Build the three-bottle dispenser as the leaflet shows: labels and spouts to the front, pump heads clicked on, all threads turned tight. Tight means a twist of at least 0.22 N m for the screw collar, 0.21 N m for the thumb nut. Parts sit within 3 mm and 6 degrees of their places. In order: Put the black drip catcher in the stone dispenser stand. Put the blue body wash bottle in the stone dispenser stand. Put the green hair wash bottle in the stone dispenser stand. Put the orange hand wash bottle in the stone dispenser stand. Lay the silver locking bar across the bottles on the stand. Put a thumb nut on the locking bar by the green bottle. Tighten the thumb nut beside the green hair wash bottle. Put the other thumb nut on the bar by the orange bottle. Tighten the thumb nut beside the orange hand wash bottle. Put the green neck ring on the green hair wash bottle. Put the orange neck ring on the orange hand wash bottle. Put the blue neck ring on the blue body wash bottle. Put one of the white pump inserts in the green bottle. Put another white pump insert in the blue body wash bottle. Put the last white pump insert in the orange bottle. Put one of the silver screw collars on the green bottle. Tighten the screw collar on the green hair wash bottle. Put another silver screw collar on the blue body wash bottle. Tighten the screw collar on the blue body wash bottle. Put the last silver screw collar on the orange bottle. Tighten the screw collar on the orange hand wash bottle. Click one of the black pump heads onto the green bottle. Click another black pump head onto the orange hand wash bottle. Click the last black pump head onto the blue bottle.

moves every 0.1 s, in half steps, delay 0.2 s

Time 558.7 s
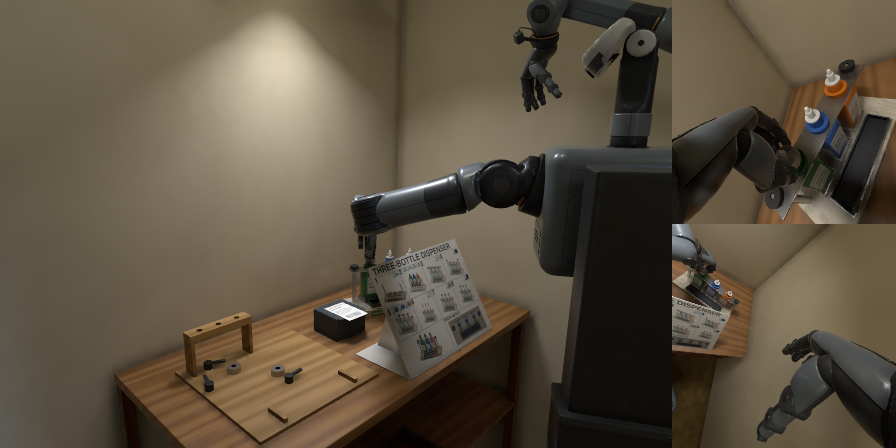C513 R640488563535592482490522597096t517487622i529606623m506607625r482607621e701466508 L534616631500600500486500401028t516476623i526431624m506432624r487458557e526555519

hold
Lt501489497i500504499m500503499
Lt500498500i500501500m500501500
Lt500501500i500499500m500499500
L499502503500492500500t500501500i500498500m500498500
L498502501500464500500t500501500i500497500m500498500
L500502500500434500500t500501500i500497500m500497500
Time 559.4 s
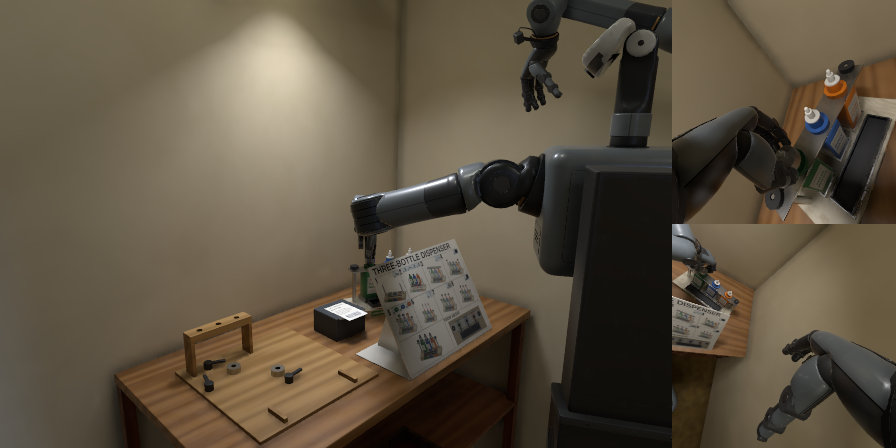C513 R640488563535592482490522597096t517487622i529606623m506607625r482607621e701466508 L534616631500600500486500401030t516478623i526430624m506432624r487458557e526555519

L500500500501414502500t501502500m500497500
L501498502501402502500t501503500m500497500
L501498502501396502500t501502500i500499500m500497500r500501505
L501498502501396502500m500498501r500502506
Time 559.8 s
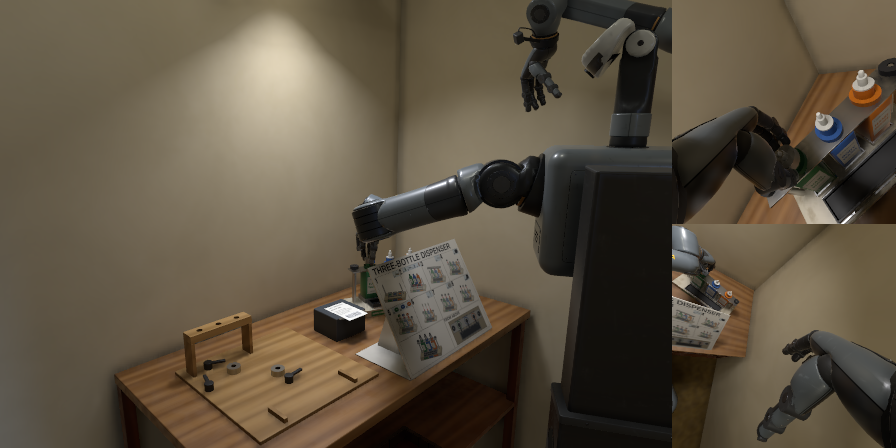C513 R640488563535592482490522597096t517487622i529606623m506607625r482607621e701466508 L534617631500600499528499404036t516480623i526427624m506428624r487458557e528560519

L501498502501394502500i500499501r500502506
L501496502500394504500r500500505
L503496501499396503500i500499500m500499500e579514585
L504496500499398503500r500500502
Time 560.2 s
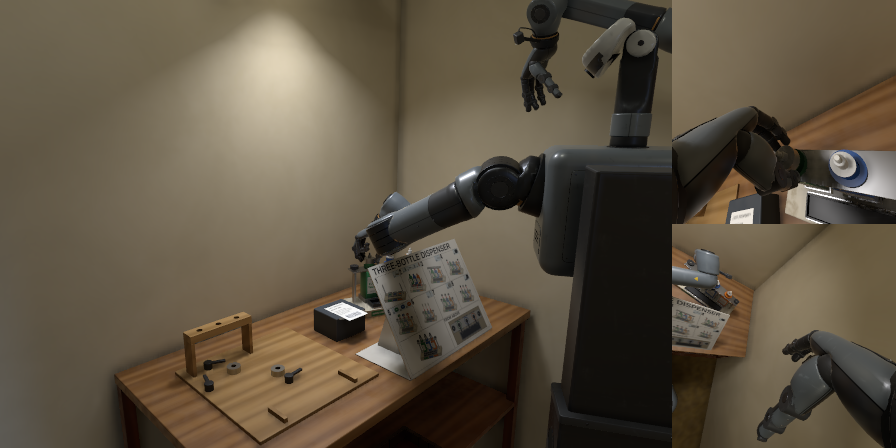C513 R640488563535592482490522597096t517487622i529606623m506607625r482607621e701466508 L534617631502600500588499452040t517481623i526426624m506425625r487460563e539570529

L503496498499400503500r500500501
L503496498499406503500
L503498498499436503500
L502498499499472503500
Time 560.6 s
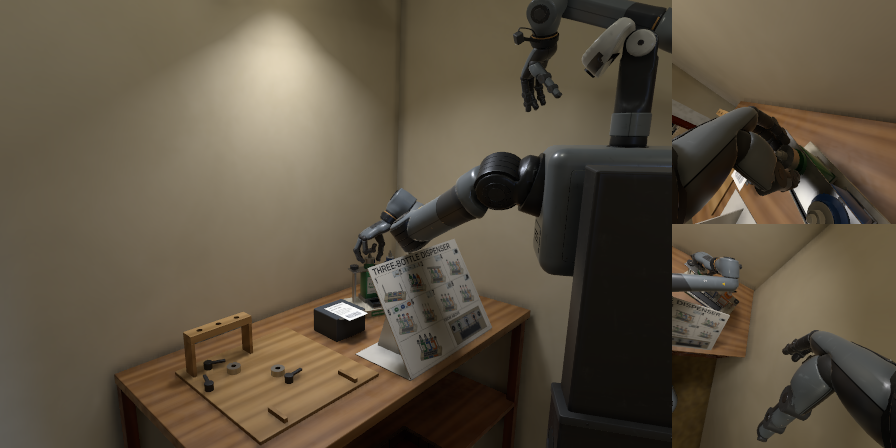C513 R640488563535592482490522597096t517487622i529606623m506607625r482607621e701466508 L534617631501600501596499526040t517482623i526425624m506425625r487460566e557571547

hold
hold
hold
hold
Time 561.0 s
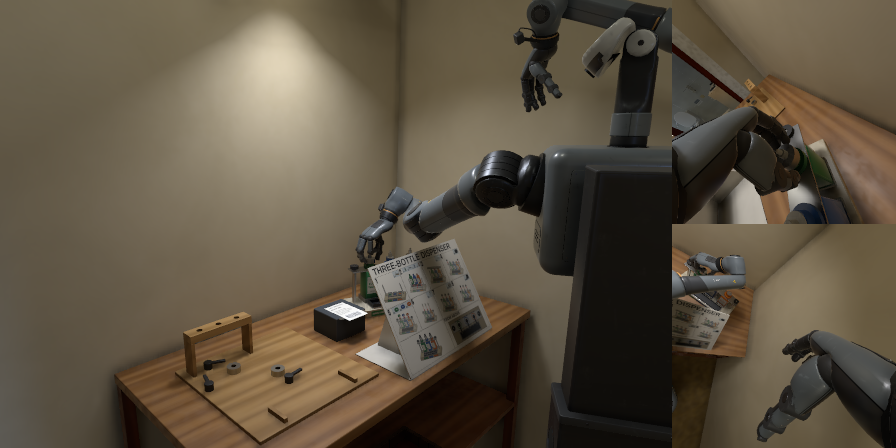C513 R641488563535592482490522597096t517487622i529606623m506607625r482607621e701466508 L534616631500600500585500553041t517482623i526425624m506424625r487460566e565567555

Lt500496500i500503500m500504500
Lt500495500i500504500m500505500
Li500504500m500505500
Lt500496500i500504500m500505500
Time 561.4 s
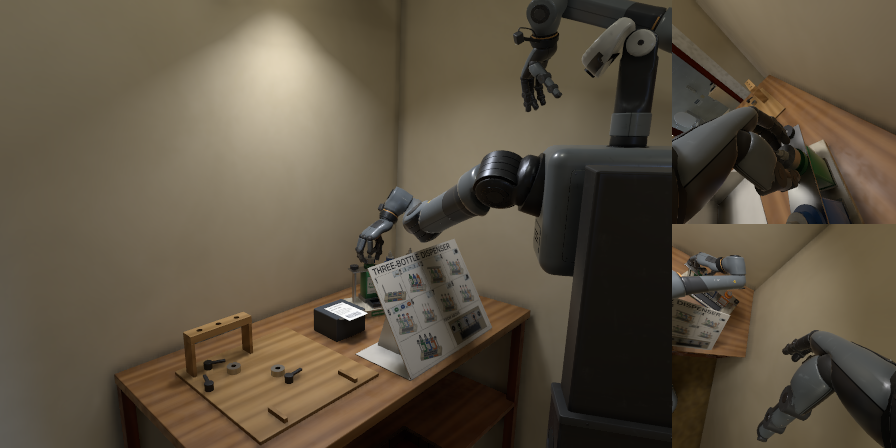C513 R640488563535592482490522597096t517487622i529606623m506607625r482607621e701466508 L534616631500600500585500553039t517481623i526425624m506425625r487460566e565567555

Lt500497500i500504500m500505500
Lt499500500i500499500m500501500
Lt500493499i500502500m500503499r500500499
Lt501486497i500506499m500506498r500500497
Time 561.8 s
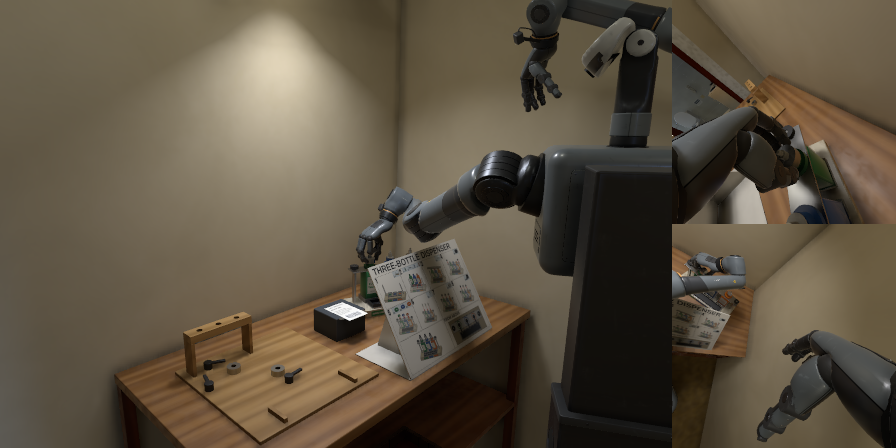C513 R640488563535592482490522597096t517487622i529606623m506607625r482607621e701466508 L534616631500600500585500553031t517477624i526429625m506431625r487460566e565567555

L502500499500512500500t502482495i499509498m500508497
L500500500499548498500r500500497e451522458
L498500501499582498500t501483496i499510498m500510497r500500497
L497500499500596500500
L497500502500600500500r500500497
